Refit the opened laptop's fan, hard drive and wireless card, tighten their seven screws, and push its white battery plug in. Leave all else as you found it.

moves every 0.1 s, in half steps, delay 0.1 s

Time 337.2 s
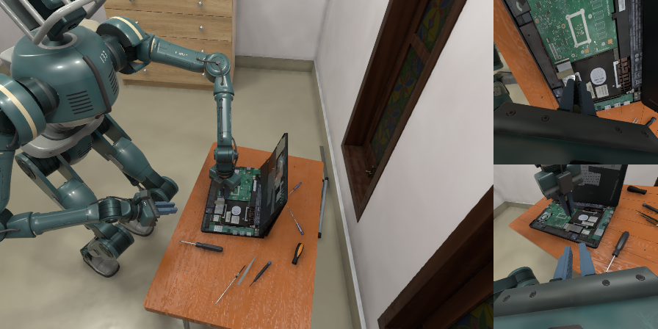C544 R449730430576547544550500413013e334698385 L489746455500600500591500458009e481646515

L501500498498380499500e500500500
L500502500500378500500
L498504499499380502500e499504497
L500504500498380499500
L501504498498394499500
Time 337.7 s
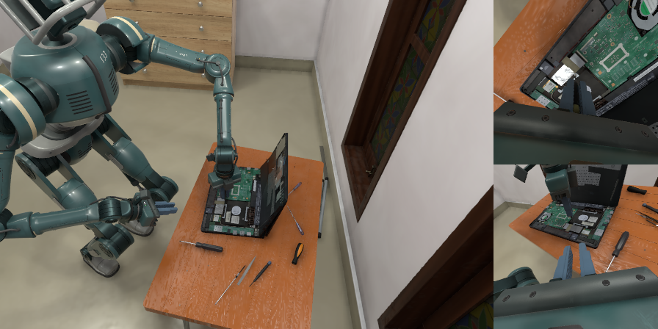C544 R449730430576547544550500413013e334697385 L489747455500600500579500561009e481647515

L500506500500472500500
L500508500500556500500e500500496
L499506502500602500500e501496494
L499506502500612500500
L499506502502614501500
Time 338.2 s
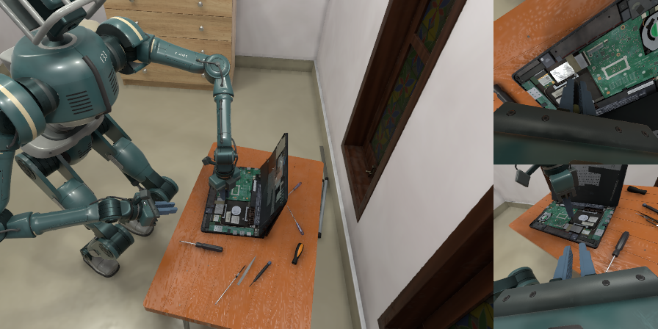C544 R449730430576547544550500413013e334698385 L489748455500600500588500547009e481647515

L499506502502614501500e499500497
L499506502502614501500
L499506502500616500500
L499506502500614500500e501500494
L497506501500614500500
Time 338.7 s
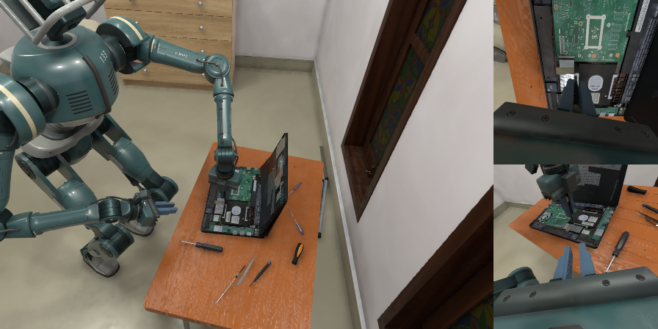C544 R449730430576547544550500413013e334697385 L490748455500600500587500450009e481647515

L498506499502614501500
L498506499502614501500
L498506499502616501500e499500493
L497506501500616500500
L499506502500614500500
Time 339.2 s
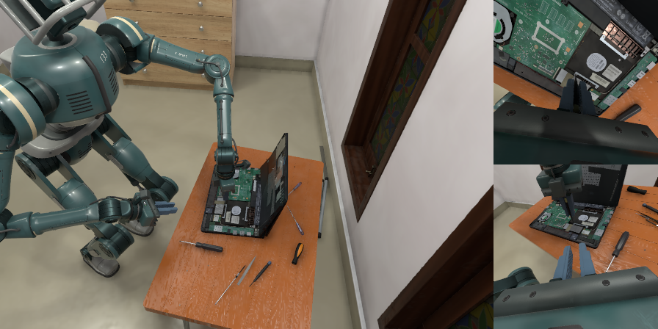C544 R449730430576547544550500413013e334698385 L490748455500600500504500400009e481647514

L499506502499606502500e500502500
L500506500502568501500
L497506501500528500500
hold
hold
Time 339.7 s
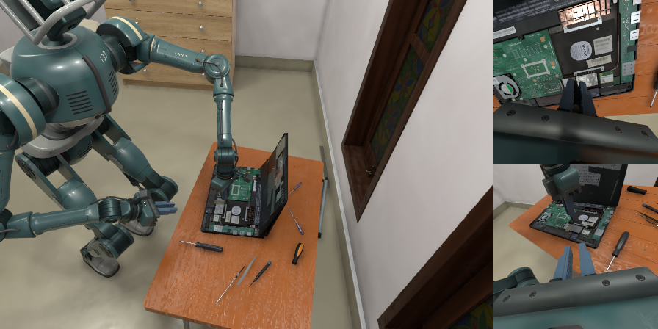C544 R449730430576547544550500413013e334698385 L490748455500600500446500416009e481646514

L500506500502520501500
L500506500502540501500
L497506501500550500500
L497506501500550500500
L497506501500550500500
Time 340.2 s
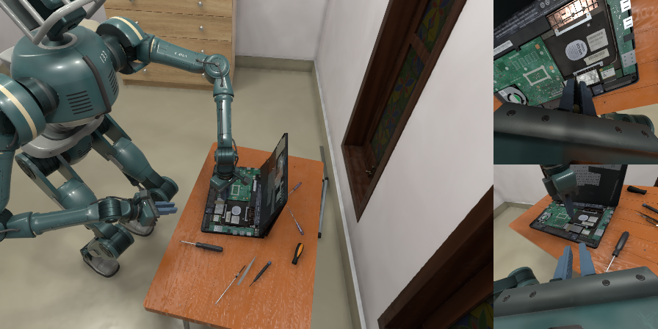C544 R449730430576547544550500413013e334698385 L490748455501600500426500433009e481647514

L499506502501550503500e500500496
L499506502499550502500
L497506501500546500500
L497502501500530500500
L497500501
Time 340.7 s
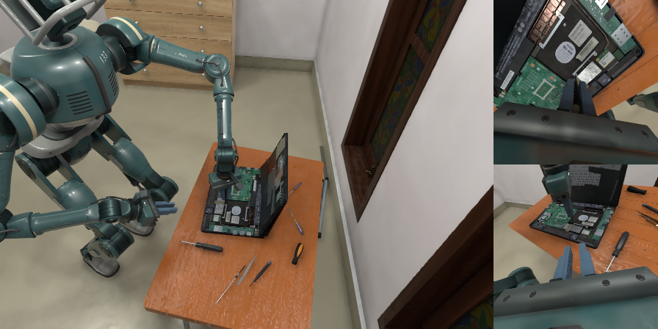C544 R449730430576547544550500413013e334698385 L490748455500600500405500468009e481646514

L499498502
L500494500
hold
hold
hold
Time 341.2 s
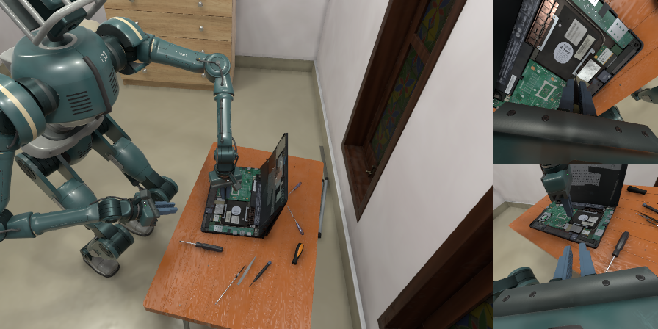C544 R449730430576547544550500413013e334698385 L489747455500600500405500470009e481646514

L500500500500454500500
L500500500500408500500e500498496
L500500500500388500500
L500498500500388500500
L499500502500386500500e500500500
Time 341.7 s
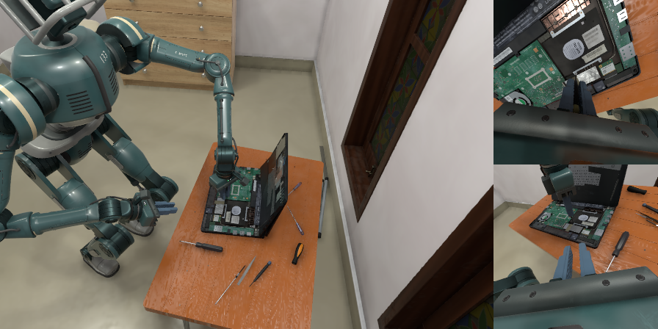C544 R449730430576547544550500413013e334698385 L489747455500600500439500421009e481646514

L500500500500386500500
L499500497500386500500
L498500499500386500500e500500500
L499500502501386498500
L500500500500386500500e500498500
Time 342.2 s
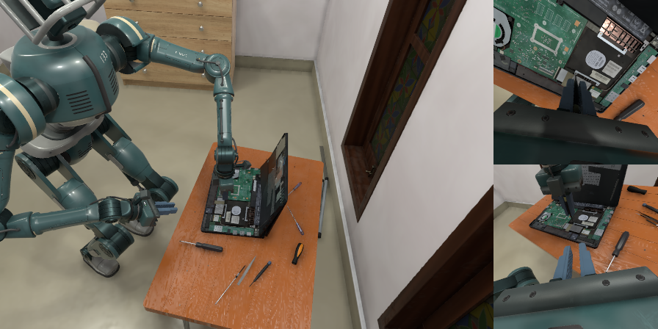C544 R449730430576547544550500413013e334697385 L489747455500600500537500407009e481646514

L500502500498384499500
L500502500500386500500
L498504499500388500500e499502497
L501506498500402500500
L501506498500480500500
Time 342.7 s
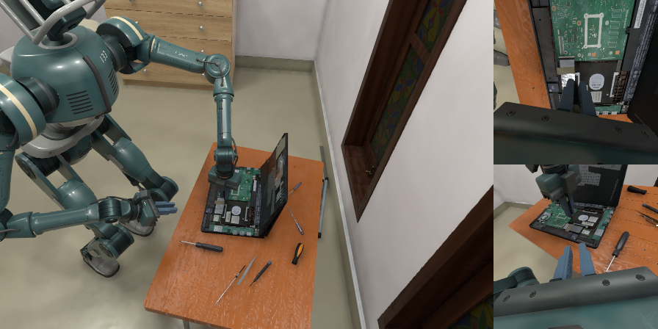C544 R449730430576547544550500413013e334697385 L489747455500600500598500483009e481647514

L500508500500566500500e499502497
L499508502500612500500e500500496
L501508503500622500500e500500500
L502508505500624500500e500502500
L503508503501624498500e499502502
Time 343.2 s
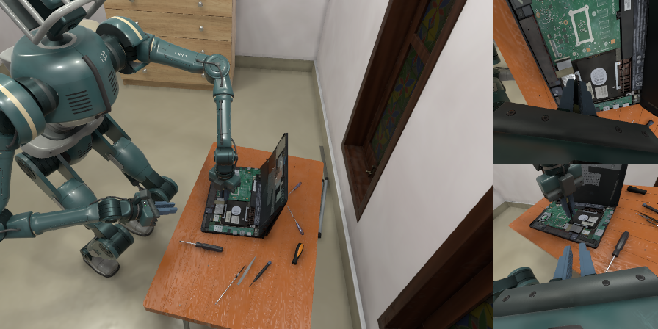C544 R449730430576547544550500413013e334698385 L489748454499600500568500427009e481647514

L503508503501622498500e500502496
L501508503501624498500e500502496
L501508503500626500500e499504502
L501508503500618500500e499504502
L501508503500574500500
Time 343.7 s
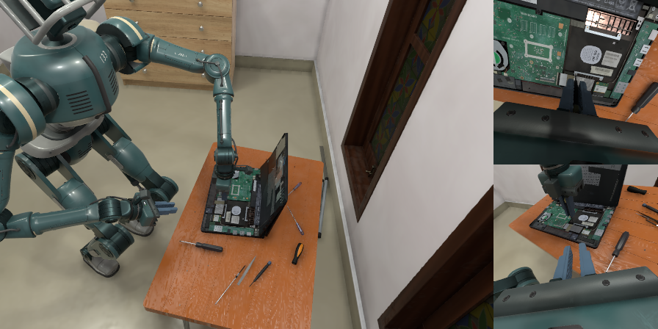C544 R449730430576547544550500413013e334697385 L489748455500600500466500406009e481647514

L499508502500530500500
L499508502
hold
L499508502500506500500
L499508502500522500500
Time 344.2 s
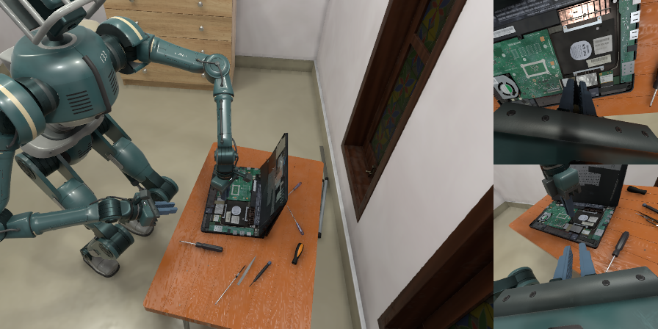C544 R449730430576547544550500413013e334698385 L489748455500600500447500415009e481647514

L499508502500538500500
L499508502502548501500
L499508502502552501500
L499508502500552500500
L499508502500550500500e500500496
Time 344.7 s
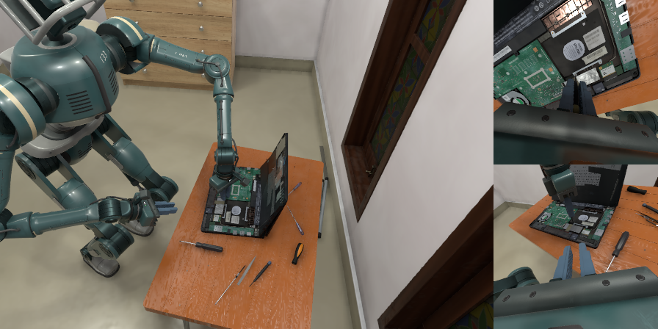C544 R449730430576547544550500413013e334698385 L489748454500600500421500439009e481647514

L501508503500550500500e500498496
L501508503500548500500
L501504503500530500500
L501502503
L501500503503504499500
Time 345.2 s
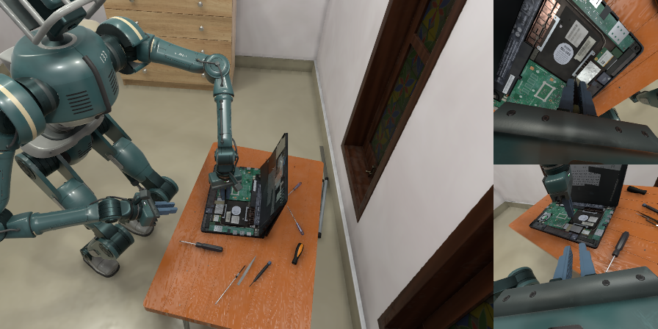C544 R449730430576547544550500413013e334698385 L490748454500600499405500469009e481646514

L499498502
hold
L500498500
hold
hold
L501498498500454500500
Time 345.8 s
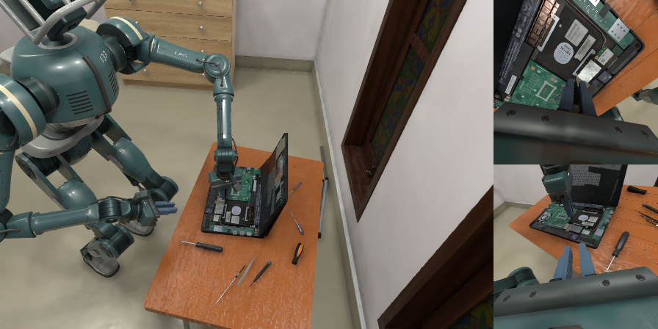C544 R449730430576547544550500413013e334698385 L490747455500600500405500470009e481646514

L501498498498406499500e501498498
L502500501498384499500
L502500501498382499500
L501500503500382500500e500500500
L499500502499384502500
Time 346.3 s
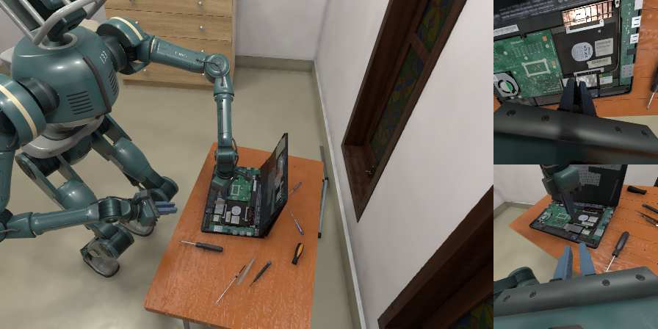C544 R449730430576547544550500413013e334698385 L490747455500600500470500405009e481646514

L498500499500384500500e499498502
L499502502500390500500
L499500502500430500500
L499502502500474500500
L500504500500496500500
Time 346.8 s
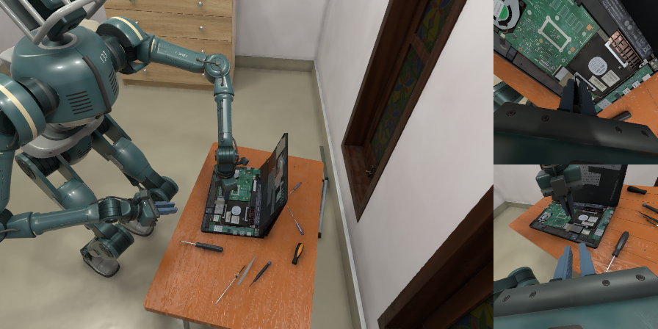C544 R449730430576547544550500413013e334698385 L490747455500600500541500409009e481647515

hold
L500504500
hold
hold
L500502500500512500500e500494496
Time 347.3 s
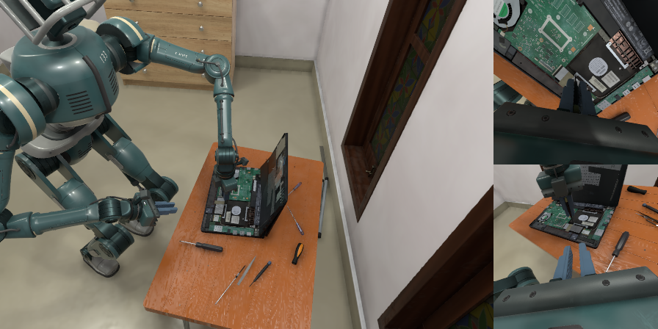C544 R449730430576547544550500413013e334698385 L490748455500600500541500409009e481647514

L501500498500524500500
L501500498500536500500
L501500498500544500500
L500500500500546500500
L500502500500542500500
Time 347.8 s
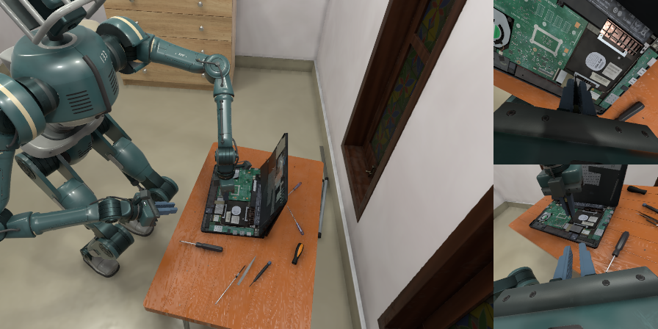C544 R449730430576547544550500413013e334697385 L490748455500600500510500401009e481647514

L500502500500534500500
L500504500500526500500
L500504500500516500500
hold
hold
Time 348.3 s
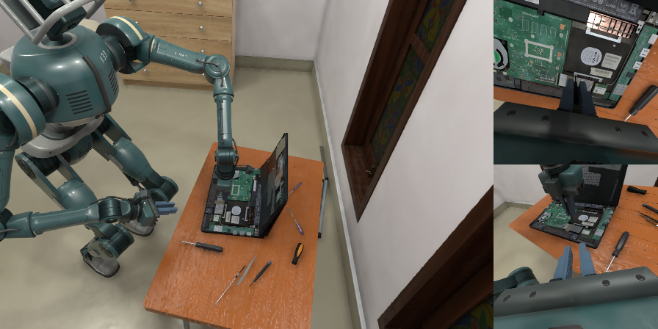C544 R449730430576547544550500413013e334697385 L490748455500600500490500400009e481647514

hold
L500500500
L502498501
hold
L500498500
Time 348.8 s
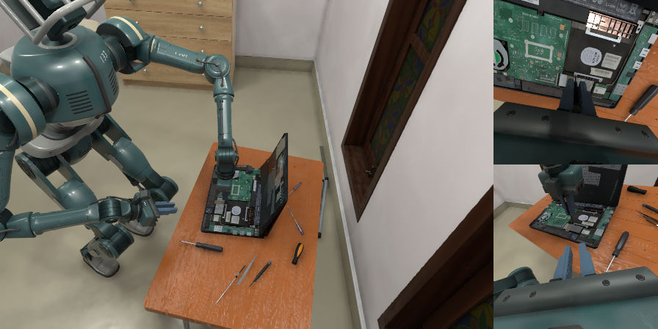C544 R449730430576547544550500413013e334697385 L490747455500600500490500400009e481647514

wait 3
R500502500
R500504500e500506500 L500504500e500498496
R500506500e500508500 L500506500
Re500506500
hold
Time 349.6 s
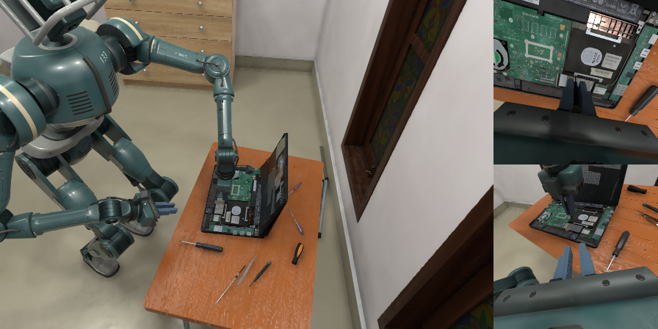C544 R449731430576547544550500413013e334698385 L490748455500600500490500400009e481647514

hold
hold
L500504500500506500500
L500504500500512500500
L500504500500520500500
L500506500500528500500
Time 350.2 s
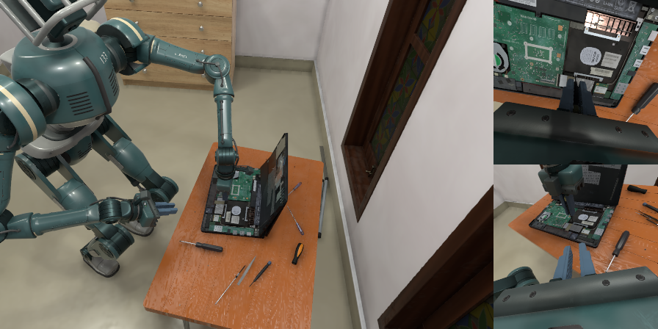C544 R449730430576547544550500413013e334698385 L490748455500600500483500402009e481647514

L500506500500536500500
L500506500500542500500
L498506499500548500500
L498506499500556500500e499500497
L500506500500562500500
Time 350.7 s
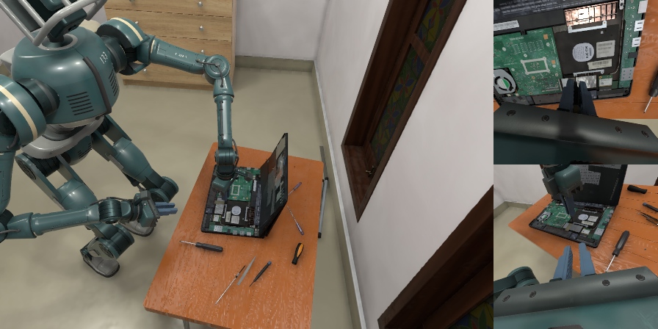C544 R449730430576547544550500413013e334698385 L490748454500600501446501416009e481647513

L500506500499566502500
L500506500499568502500
L498506499500564500500e500498496
L497506501500542500500
hold
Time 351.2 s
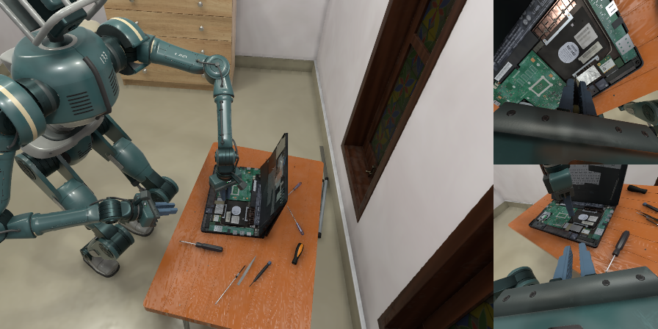C544 R449731430576547544550500413013e334698385 L490748454500600500411500454009e481647513

L499506502
hold
hold
hold
L499502502
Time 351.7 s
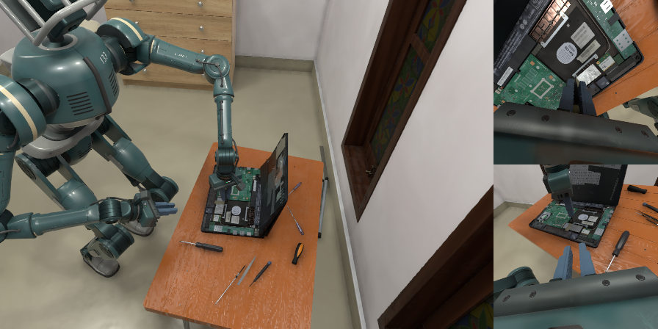C544 R449730430576547544550500413013e334698385 L490748454500600500411500455009e481647513

L500498500
L500494500
L500488500
hold
hold
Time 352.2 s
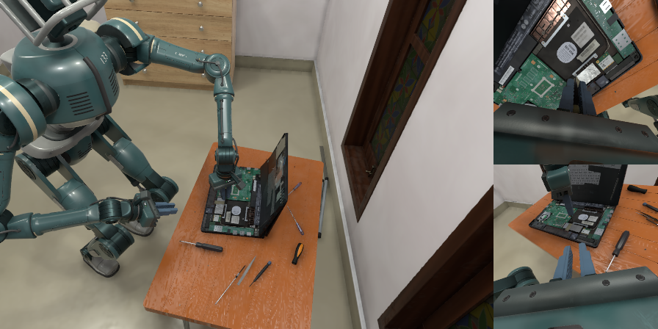C544 R449730430576547544550500413013e334698385 L490746454500600500411500455009e481646514

hold
L500488500
L499476497498500499500
L501458489492500498500
R502498501502500501500 L498446475481498498500
R510484502505498504500 L498442451460494497500
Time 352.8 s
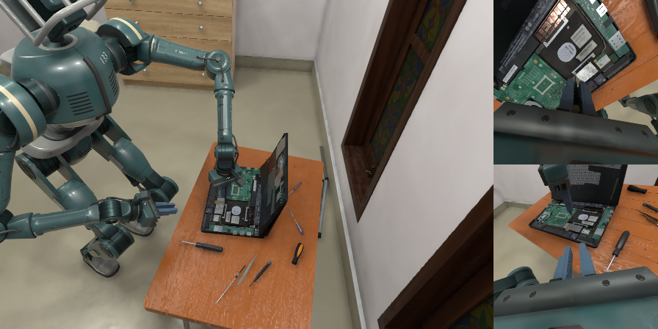C544 R449730430576547544550500413013e334698385 L490740452501600496411499455009e482641518

R520466505507494510500 L494444427438490496500e504490554
R535436510511490518500 L493442409420488496500e499508564
R547410513514486526500 L490436397405486501500
R552390515511484534500 L488430402400486507500
R549380514505484537500 L486420415401488510500
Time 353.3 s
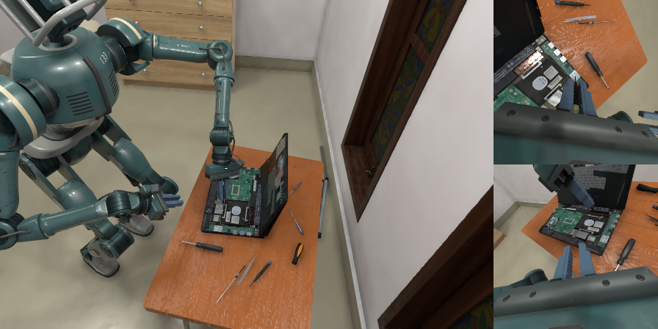C544 R457715432564554554556516418013e353697380 L488724431506577437416470456009e481648534

R542372510497484540500 L485412432401490514500
R536368508487486543500 L488406448399492518500
R528366502478492543500 L493402466399496520500
R522364495469498543500 L495402482399498520500
R515376491465502539500 L493406501399504520500
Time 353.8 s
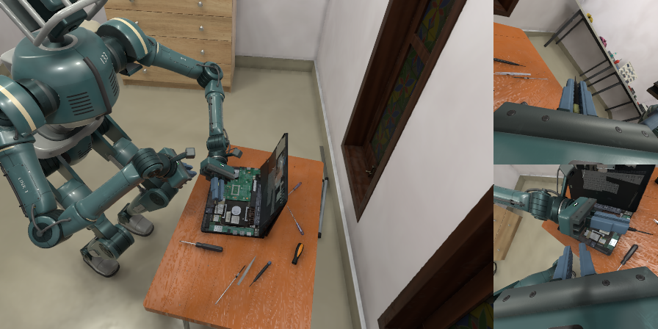C544 R466682434534578553555529422013e394675375 L485699416505500400426433496009e468676540

R512396492465506533500e596358502 L489414519399508520500
R508438497473506521500e555388499 L480426539399518513500
R507474499482506511500e530432503 L472442556404524509500
R505504504490502507500e512474503 L463466567413532502500
R506514505e502488496 L454486571423536495500
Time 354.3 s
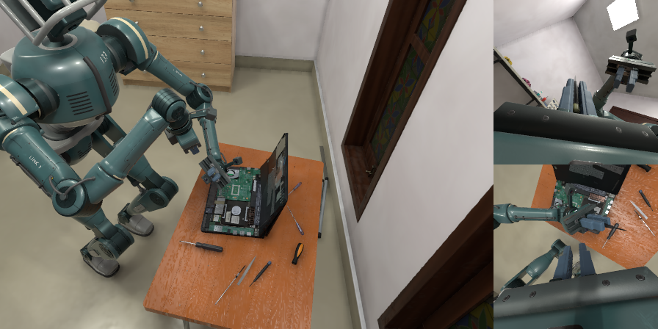C544 R469664433517594530546520413013e409652376 L481680426498423436440450562009e460688522

R503512503 L457498560444532492500
L467504542466524493500
L481504522482514496500
L492502507
hold
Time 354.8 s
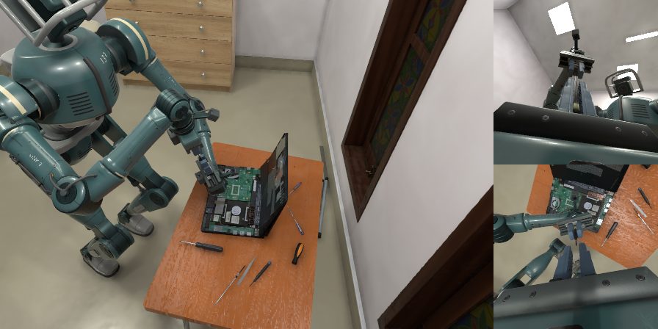C544 R469666434516594530546520413013e408651376 L472679437483406470454480587009e456691512

hold
R501504503
R503508503e496494494
R504516506e495490491
R504520506e496494494
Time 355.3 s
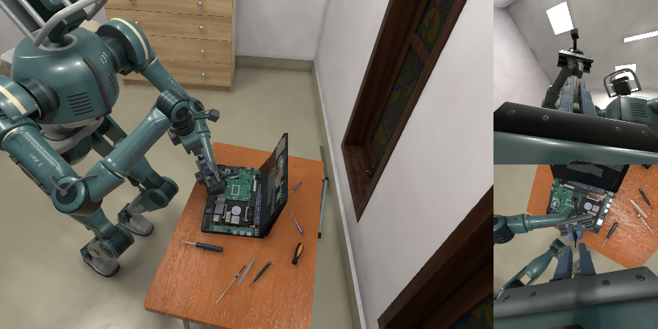C544 R470667434516594530546520413013e408650375 L472679437484406470454480587009e456691512

R503522508e498504499
R503522508
R501518507
R502512505
hold
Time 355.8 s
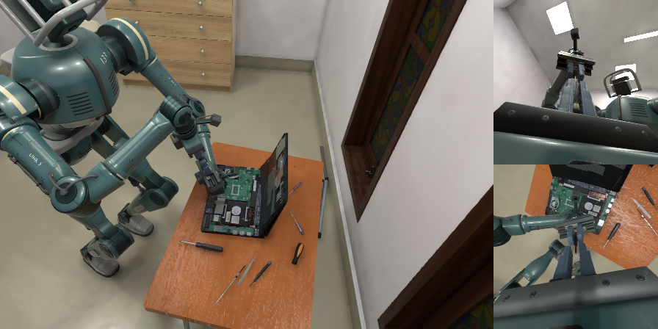C544 R470672436516594530546520413013e408651375 L472679437484406470454480587009e456691512

hold
R500500500500500500486
hold
hold
hold
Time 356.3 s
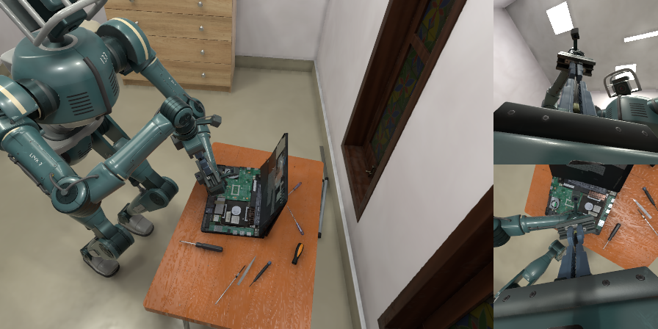C544 R470673436516594530546519413002e408652375 L472679437484406470454480587009e456691512

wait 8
L500500500500500500510
L500500500500500500507
hold
hold
hold
hold
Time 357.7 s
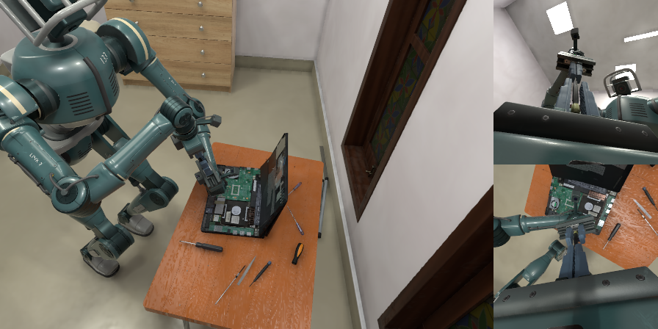C544 R470673436516594530546519413001e408652375 L472679437484406470454480587016e456691512

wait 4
L498498499
L497492497
L496488494
L496488494
L495490496
L497492497
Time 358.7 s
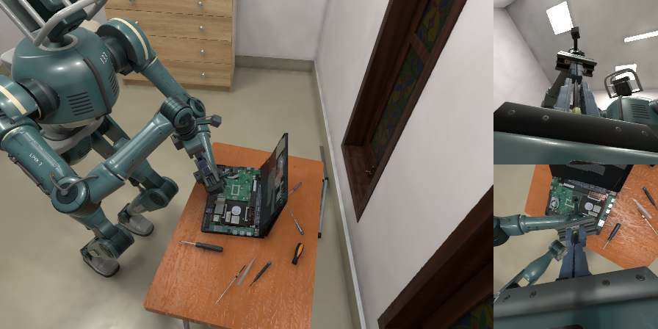C544 R470673436516594530546519413001e408652375 L471677436484406470454480587016e456690513

L499494497
hold
hold
L500500500500500500484
hold
hold
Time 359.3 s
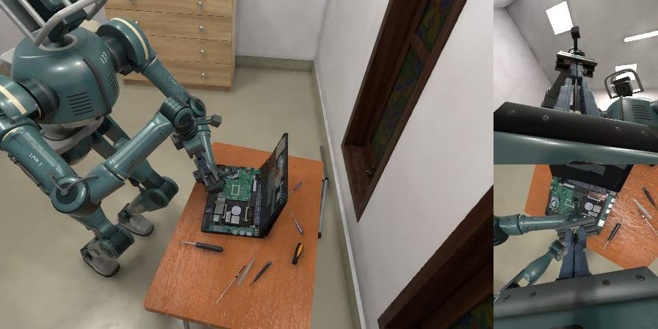C544 R470673436516594530546519413001e408652375 L471676436484406470454480587011e457690513

hold
hold
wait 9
R500500500500500500514
hold
hold
